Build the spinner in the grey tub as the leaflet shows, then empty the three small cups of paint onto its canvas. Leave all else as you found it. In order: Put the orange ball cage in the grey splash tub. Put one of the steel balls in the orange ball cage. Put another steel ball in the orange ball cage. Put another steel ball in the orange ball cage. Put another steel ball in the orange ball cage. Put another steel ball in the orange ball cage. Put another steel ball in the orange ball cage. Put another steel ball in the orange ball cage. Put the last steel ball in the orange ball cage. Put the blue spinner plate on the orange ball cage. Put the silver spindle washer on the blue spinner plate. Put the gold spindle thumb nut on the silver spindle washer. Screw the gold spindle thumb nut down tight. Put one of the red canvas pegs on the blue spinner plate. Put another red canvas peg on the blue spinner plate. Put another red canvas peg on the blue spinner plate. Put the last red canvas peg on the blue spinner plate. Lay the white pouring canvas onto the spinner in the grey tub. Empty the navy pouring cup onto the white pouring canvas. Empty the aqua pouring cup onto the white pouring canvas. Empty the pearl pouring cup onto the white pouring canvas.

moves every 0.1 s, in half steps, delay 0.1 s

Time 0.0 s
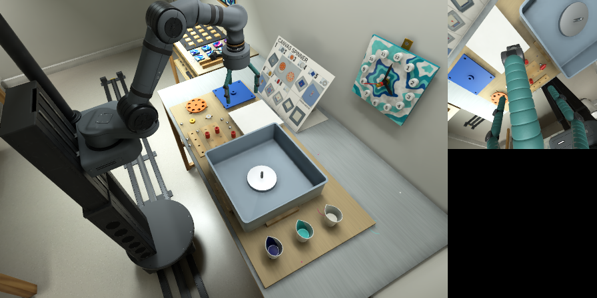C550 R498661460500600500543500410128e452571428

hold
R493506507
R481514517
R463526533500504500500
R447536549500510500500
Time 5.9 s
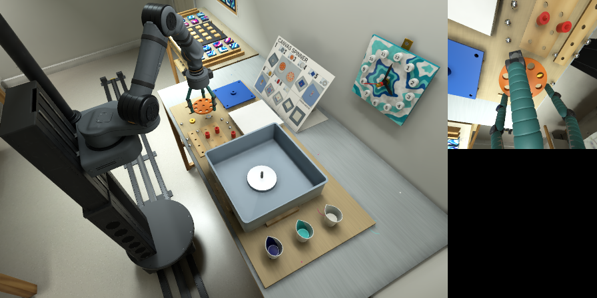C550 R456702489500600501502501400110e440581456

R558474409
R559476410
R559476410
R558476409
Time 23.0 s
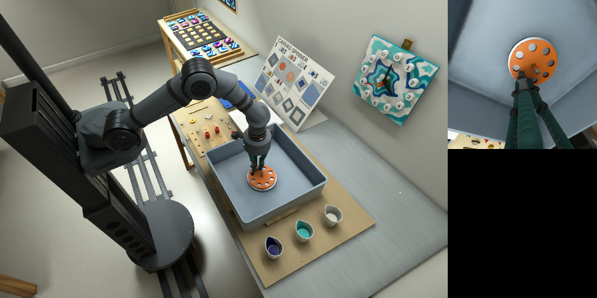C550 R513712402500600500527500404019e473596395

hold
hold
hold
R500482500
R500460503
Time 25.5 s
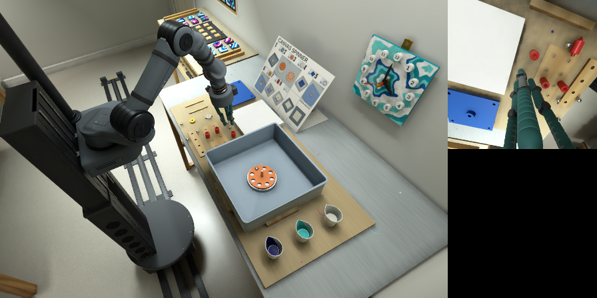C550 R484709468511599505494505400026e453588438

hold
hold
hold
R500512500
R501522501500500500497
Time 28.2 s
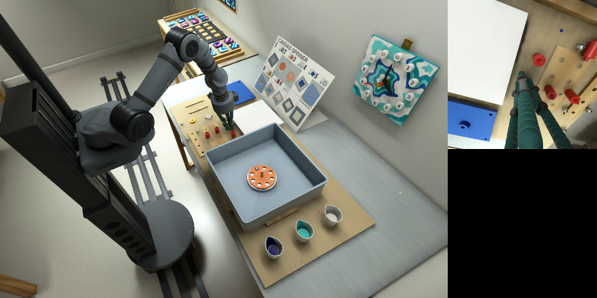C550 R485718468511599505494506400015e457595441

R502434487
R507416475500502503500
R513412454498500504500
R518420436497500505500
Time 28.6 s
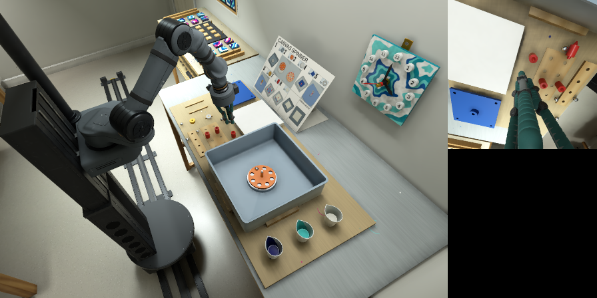C550 R486703465511599506493506400015e454586435

R523436421
R525450408498500504500
R527464401497500505500
R530474398
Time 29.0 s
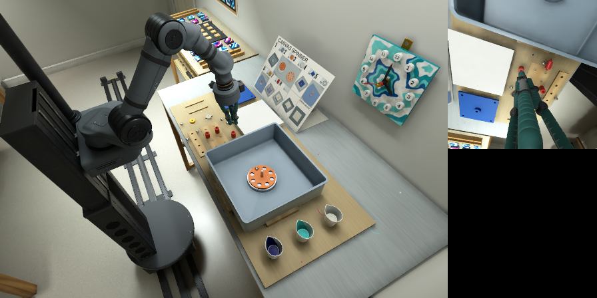C550 R491690447508600504493505400015e452576421

R530484398497500503500
R529490397497500503500
R529496394497500503500
R529500394497500503500e515514439
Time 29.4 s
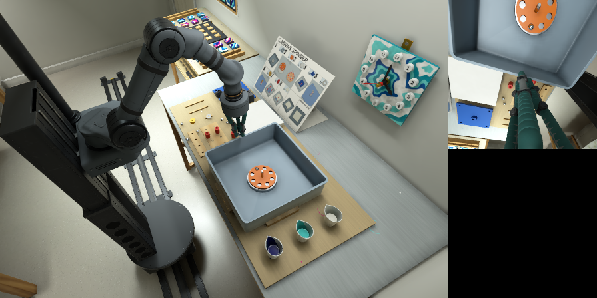C550 R497686425505600503493503400015e453574407

R529508397498500504500
R530516398498500504500
R528530403497500503500
R527544409496500501500
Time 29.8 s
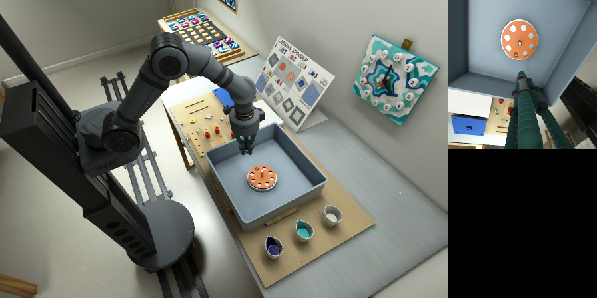C550 R504689402502600502493502400015e457577394

R521562428496500501500
R514572447
R507564472499500501500
R502544490
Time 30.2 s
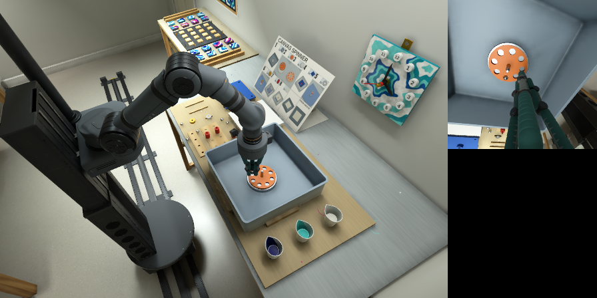C550 R508702388500600500493500400015e465586386

R500522500
hold
hold
hold
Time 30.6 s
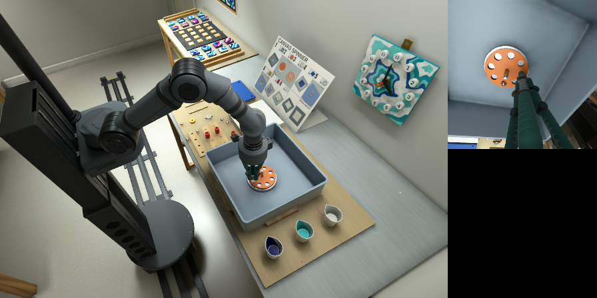C550 R508707388500600500493500400015e468590385

R500500500
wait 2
R500510500
R501522501
R503526500
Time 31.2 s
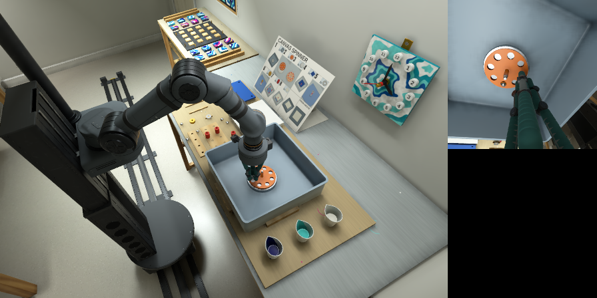C550 R508708388500600500493500400015e469590385

R501522499
R501512499
R500504500
hold
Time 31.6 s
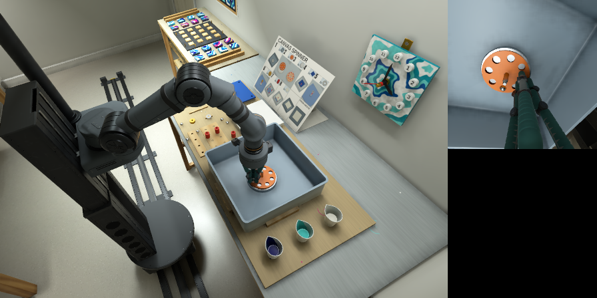C550 R508712388500600500493500400015e470593385

hold
R500500500500500500510
R500500500500500500508
hold
hold
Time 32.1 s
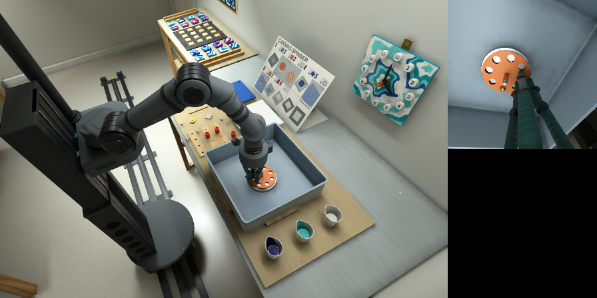C550 R508712388500600500493500400022e470593385

hold
hold
R499482501
R496460504
R485438513501502499500
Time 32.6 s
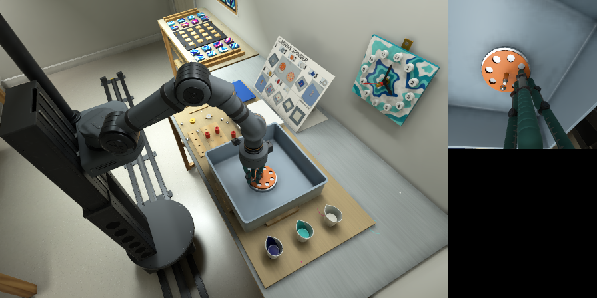C550 R508711388500600500493500400023e470592385

R469426525501506499500
R451428541502508496500
R437440553502508496500
R427456562503510497500
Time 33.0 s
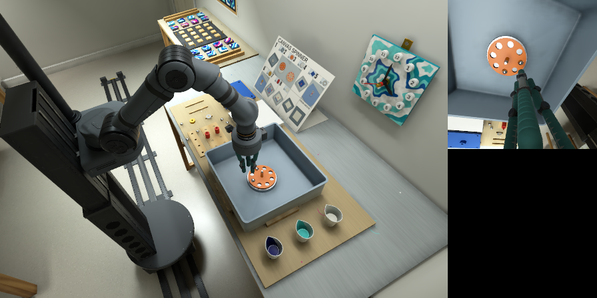C550 R502696393502600501490501401023e460580387

R422470566504510499504e436462522
R419480569504510499500
R418486567504510499505
R418492570504510496500
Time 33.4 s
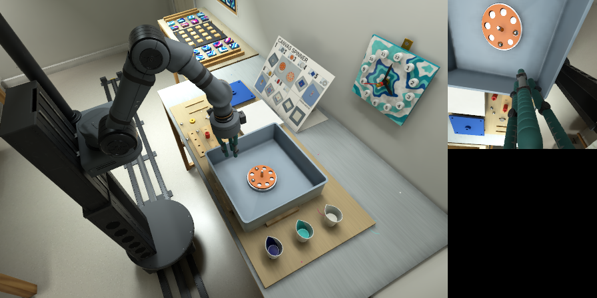C550 R486689407506600503483504402027e446570393

R419496572504510496500
R418500570504508499500
R417502569504508499500e457494530
R418506570504510499500e454502527
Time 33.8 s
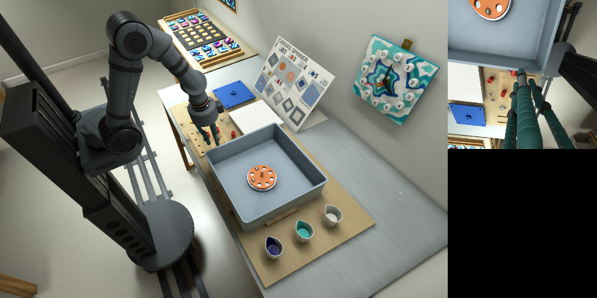C550 R468687422510599505476507403028e435564400

R417510569504510499503e449512527
R417518569504510499500
R418526570504510496500
R424538568504510496500
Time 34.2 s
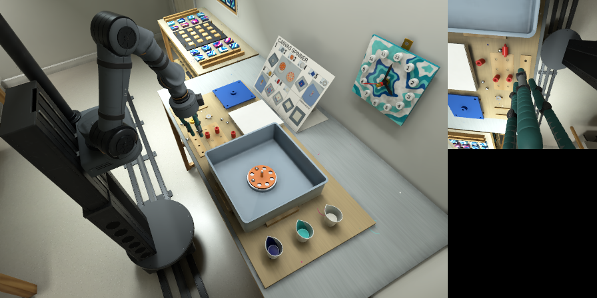C550 R450689436513599506469510405031e424566407

R427548562504510499500
R441562547504508499500
R457572536506508498500e469558546
R476564521e485552537
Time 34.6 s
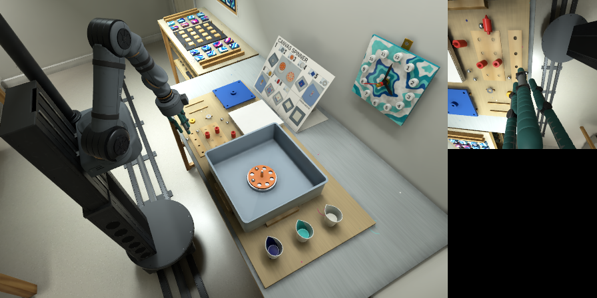C550 R435699449517598507463513408031e414575418

R491546508e500534524
R501524501e506520513
Re503510503
R500500500
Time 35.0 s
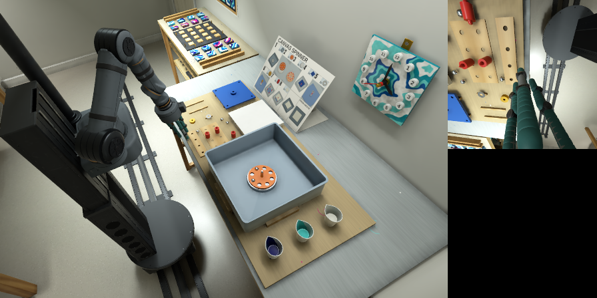C550 R432710452517598508461514409031e412583424

hold
hold
hold
hold
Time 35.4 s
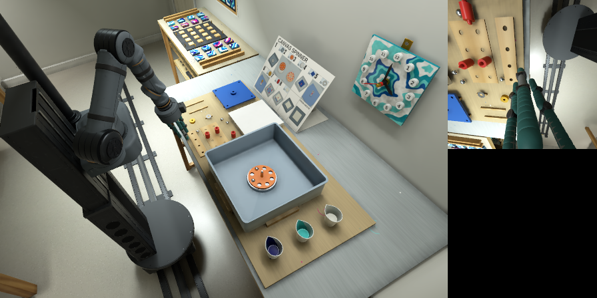C550 R432710452517598509461515409031e412583424

R503508500500506500500
R503518500501510501500
R503528500501510501500
R504532502501508501500
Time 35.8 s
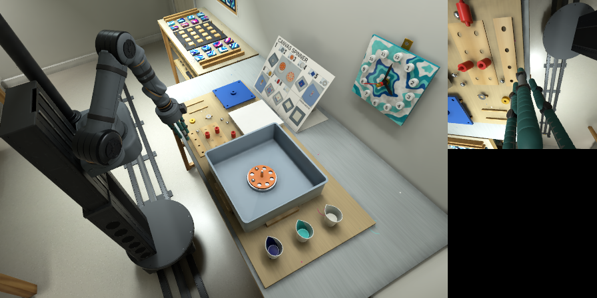C550 R432712452517598508458515411031e412585424

R505530503501506501500
R504524502
R501514501
hold
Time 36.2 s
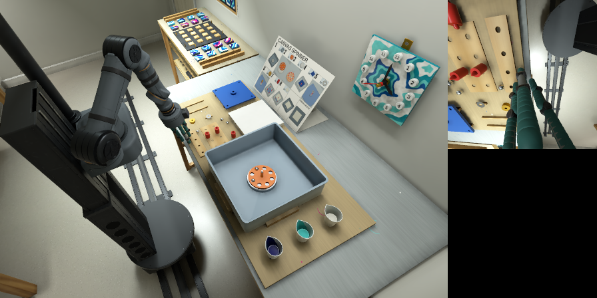C550 R433718452516598508454515413031e414590427

hold
R500504500
hold
R500504500500500500478
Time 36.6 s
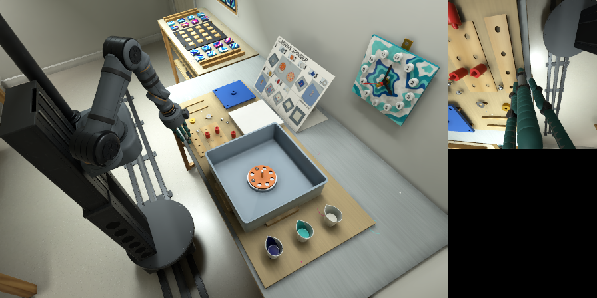C550 R433718452517598509454516413031e414590427

hold
hold
hold
R498502494497500500500
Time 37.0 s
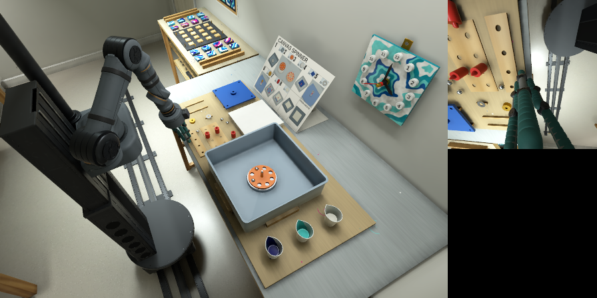C550 R434718453517598509454516413018e414590427

hold
R500502500
R500502500
hold
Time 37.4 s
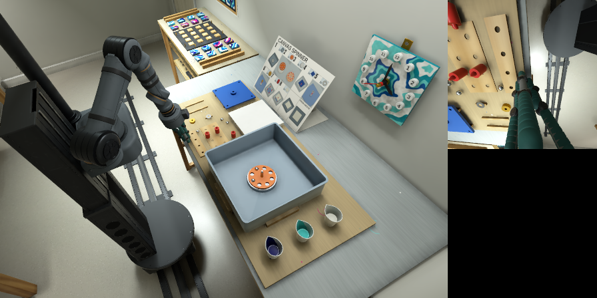C550 R433718452517598508454515413015e414590427

hold
R501482499
R504460499
R513432494
R524416482499500501500
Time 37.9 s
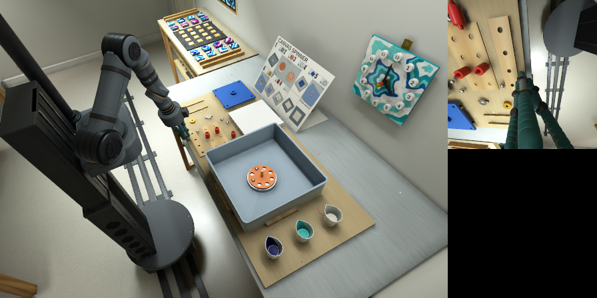C550 R434714452517598508454516413015e414586426

R545416466498500504500
R559426455497500505500
R567442449496500504500e552442462
R570456446494500502500
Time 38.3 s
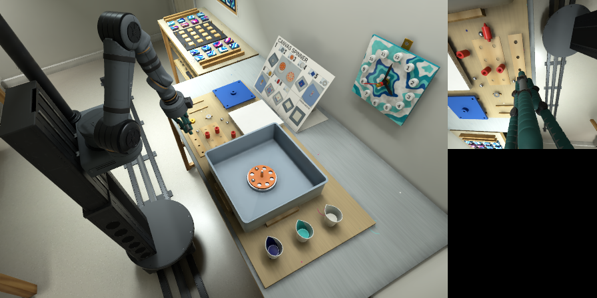C550 R442696445514599509454514413015e424569419

R574466439494500502500
R583472434e527490444
R588478430497500503500e524506431
R589482426497500503500e528512438
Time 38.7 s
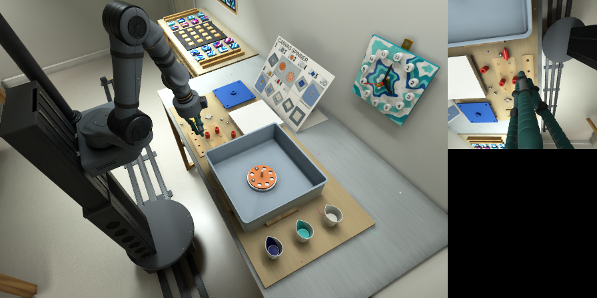C550 R458689433511599506453511412015e432563410

R589488429497500503500
R589494432497500503500
R589498432497500503500
R589498429496498501500
